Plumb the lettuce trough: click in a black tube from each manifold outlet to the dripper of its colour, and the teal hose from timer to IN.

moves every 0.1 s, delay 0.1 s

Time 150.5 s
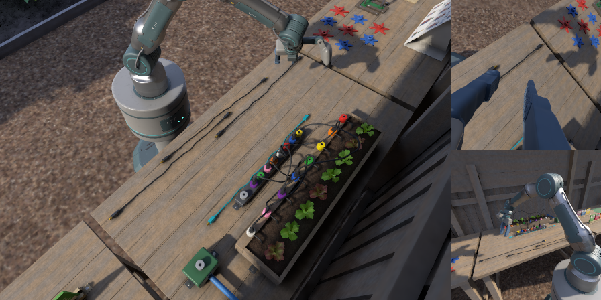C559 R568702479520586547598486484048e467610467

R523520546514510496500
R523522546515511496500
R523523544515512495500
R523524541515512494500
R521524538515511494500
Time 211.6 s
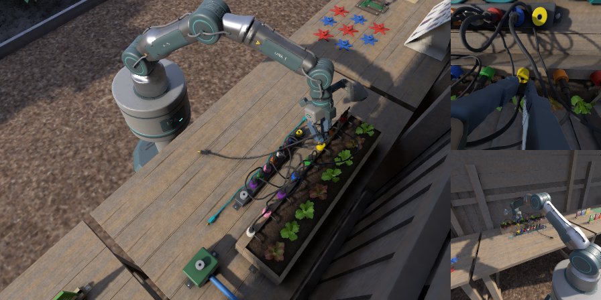C559 R589714390525592470582496557015e487633446

R498504500500500500490
R498505500
R498506500
R498509500500500499500
R498512500501500499500
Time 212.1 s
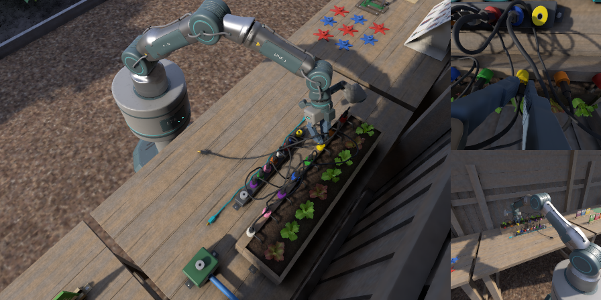C559 R589716390526592469582496557014e487634446

R497517501503500500500
R497521501504500502500
R497525501
R496528501504500504500
R496529501
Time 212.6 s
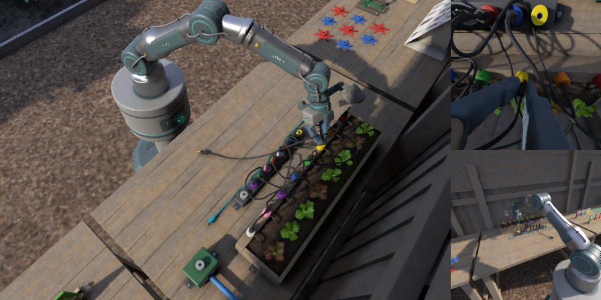C559 R589717390528591470582494557013e488634446

R496526501
R497514501503501502500
R498506500502501501500
R498501500501500500500
R499497500501500499500
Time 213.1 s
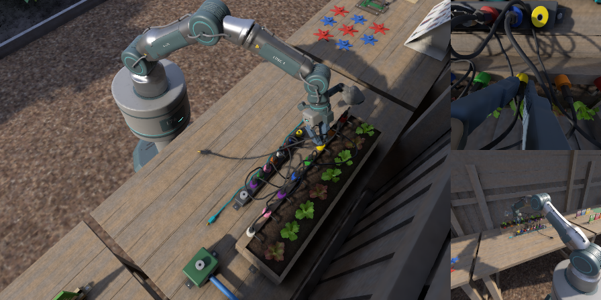C559 R589719390527592471582494557014e488634446

R499496500
R499496500500500499500
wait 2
R499496500500500499510
R499496500500500499506
hold
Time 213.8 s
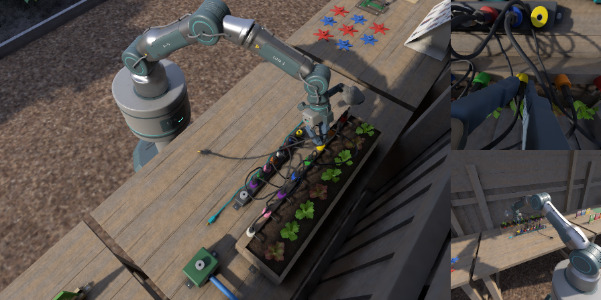C559 R589719390527592472582493557014e487633446

hold
R495491502
R490476507
R483462512501499500500
R477455515503498502500
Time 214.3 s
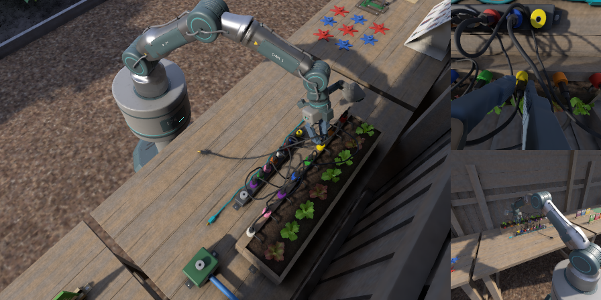C559 R588714391528592471582493557020e485630447

R473455516506495504500
R468457516510492506500
R464462514513490507500
R461468513514489509500
R458476512514489510500
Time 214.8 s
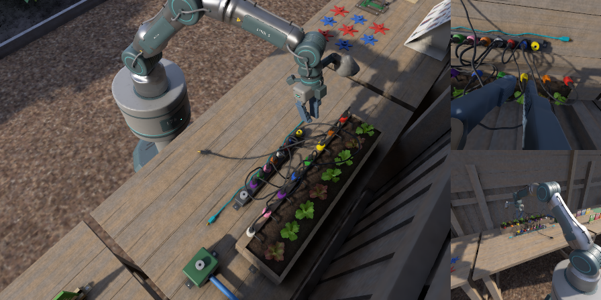C559 R573691399524596486576491564020e473618449

R456482510513489510500
R453489507513489510528
R452495506513489511500
R451501504512489512500
R451506502512489513500
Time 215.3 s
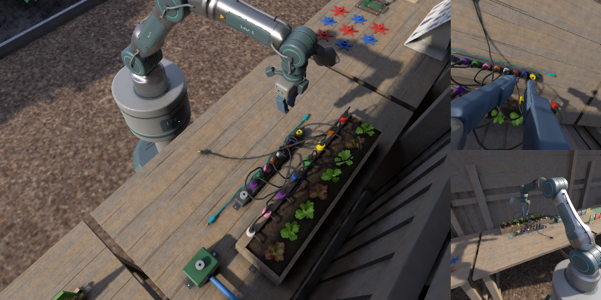C559 R550683403507599512564487576026e465614446

R450511501511489513500
R450516500511490514500
R449520499510490514500
R451524497509489514500
R452526497509489515500
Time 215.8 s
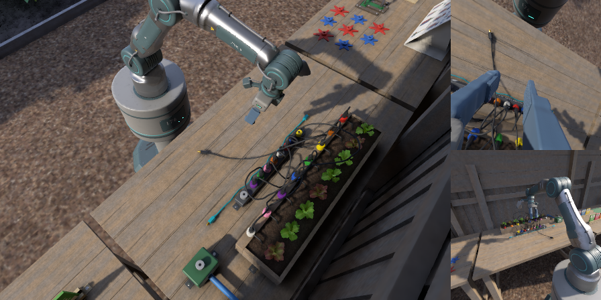C559 R524690403480594529552484584048e462614441

R453529496509490516500
R454531495508490516500
R456532495507490516500
R459532495506490516500
R462533494505490516500
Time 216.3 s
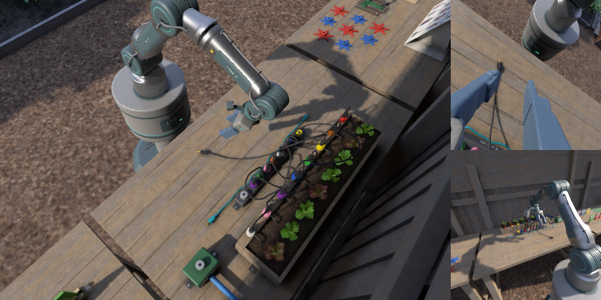C559 R500705401451579536539484590048e464619435

R465533494504490516500
R468532495504490516500
R472530495503490516500
R476529495502490516500
R481528497501492514500
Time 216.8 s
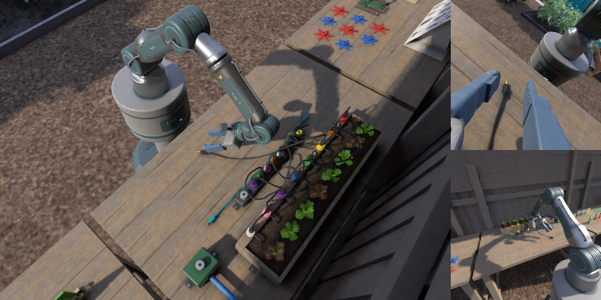C559 R483722397424558530527486595048e472629428

R486527498501494510500
R491520498500496505500
R495509499
hold
hold
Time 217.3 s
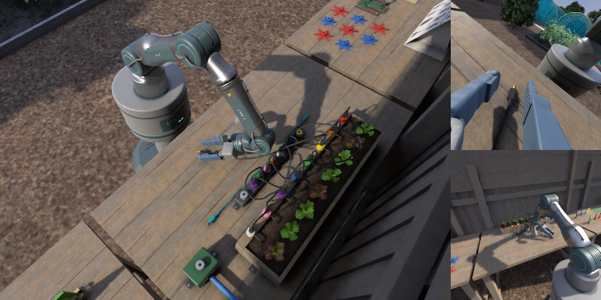C559 R476734396414545523520488597048e479639425

R500499501
hold
hold
R500499501
hold
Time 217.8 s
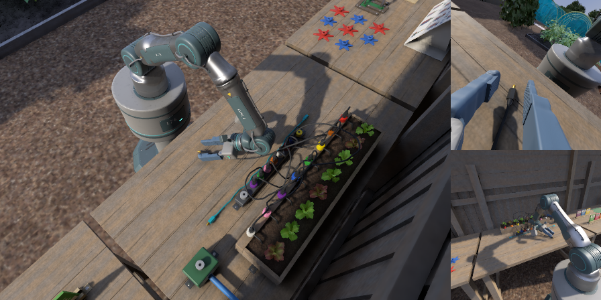C559 R476734396414545523520488597048e479639425

hold
hold
R498501495500499500476
R497504491
R497508493500499500500
R498510498500499500480
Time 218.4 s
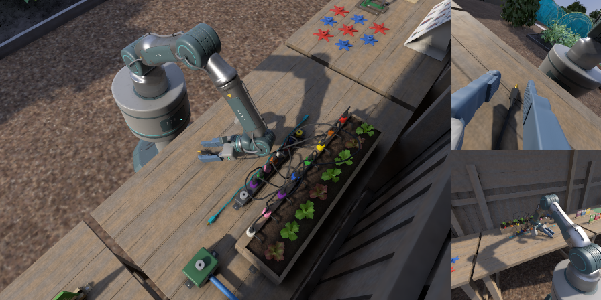C559 R476735394414545522519488598040e479640424

R499509500
R500507500
R500506500
R499505501
R499503501
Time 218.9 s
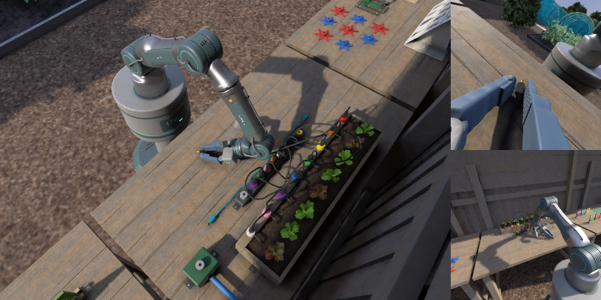C559 R476740393413545521518488598020e480643423

hold
R499502501501500500490
hold
hold
hold
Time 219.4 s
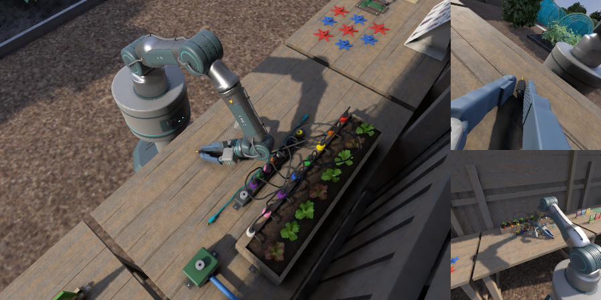C559 R476740393413544521518489598020e481644422

R499502502500500499497
hold
hold
hold
hold
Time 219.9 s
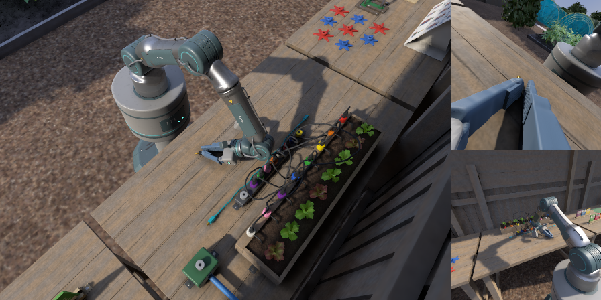C559 R476740393413545521518489598007e481644422

R499499501500500500500
hold
hold
hold
R499499501500500500500
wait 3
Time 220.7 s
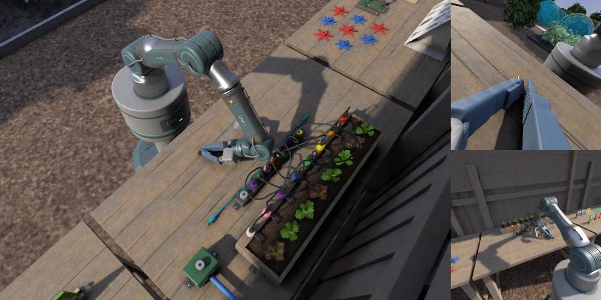C559 R476740393413544521518489598007e481644422

R499499500500500500517
hold
hold
hold
R499498500
R499493501500501499500
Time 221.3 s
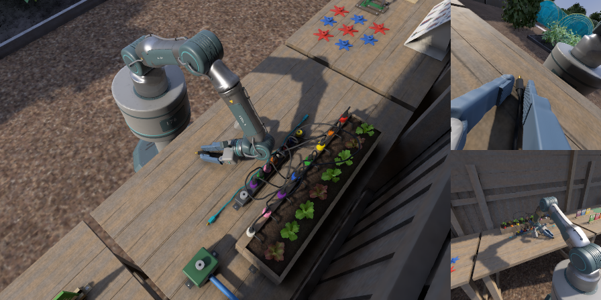C559 R476740393413544521518489598023e481644423

R499487503500501498525
R499485506500500499500
R500487509
R501492507
hold
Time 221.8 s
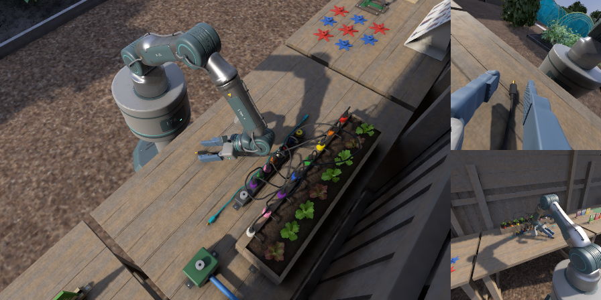C559 R476734396413545521518489598049e479639425

hold
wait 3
R498499500
hold
hold
hold
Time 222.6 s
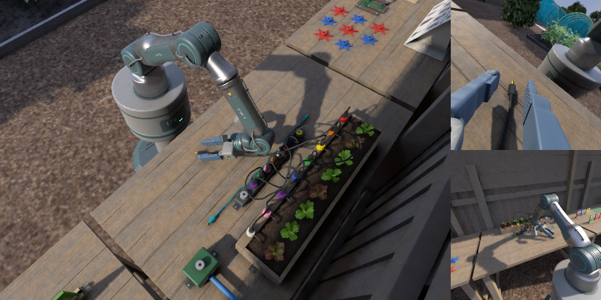C559 R476734396413545522518489598049e479639425

R496500497500494500475
R493501494500489500500
R492501494500487499500
R492501495500488499500
R495505497500493500500
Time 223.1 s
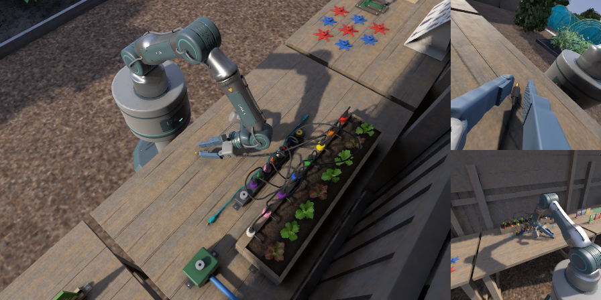C559 R473735393411545508503488599024e479637428

R498509499500498500496
R499510499
R499507500
R499506501
R499505501
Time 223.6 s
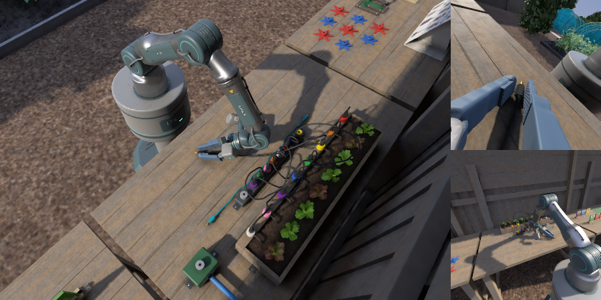C559 R473740393411545505500488599020e480638428

hold
hold
R499501501501500500490
hold
hold
hold
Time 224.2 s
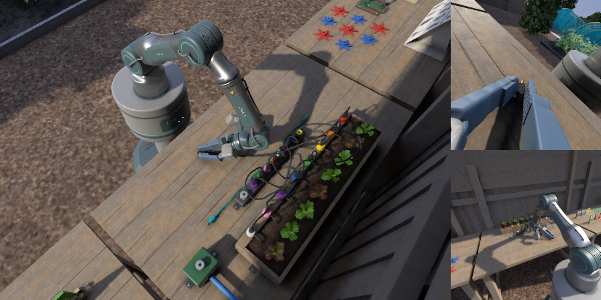C559 R473740393411545505500488599015e481639427

hold
R499501501500500499495
hold
hold
R499501501500500500500
hold
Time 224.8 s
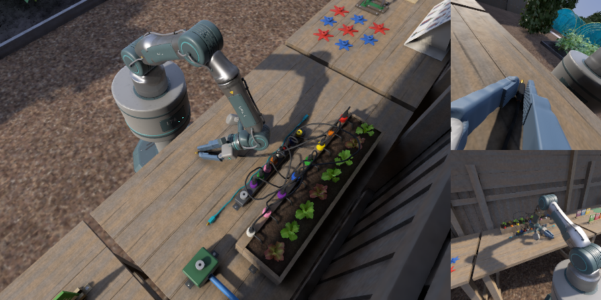C559 R473740393411545505499488599014e481639427

hold
R508486503500502497500
R517472504501504495500
R521466506501507491500
R521470507501511488500
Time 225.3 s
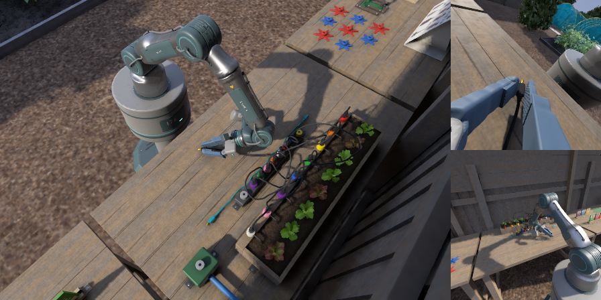C559 R478733394413549508502487599014e479636429

R523474508500513485500
R524477510500513485500
R525479511499512485500
R527481512498513485500
R528483513497513485500
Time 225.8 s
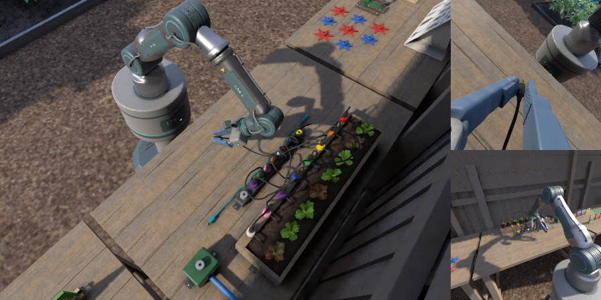C559 R491721399433570525521485597014e471626432

R529484513496513485500
R530485513495513486500
R531487513495513486500
R532489513494513486500
R532490513493513486500
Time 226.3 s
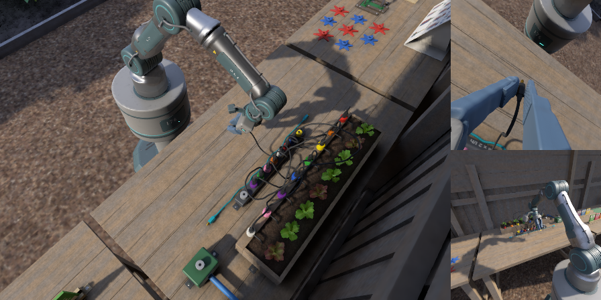C559 R508714406461587532540485591014e465618438

R533492513492513487500
R533494513492513487500
R534495512491513487500
R533495511490514488500
R533497510490514489500
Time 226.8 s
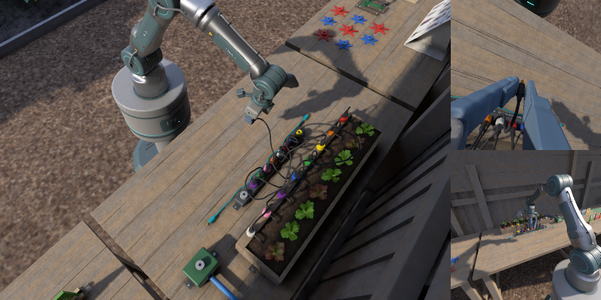C559 R526711412489597523558487581014e460611446

R533499509490513489500
R533500508489513490500
R532501507488513491500
R531503505488513491500
R530504503488513492500
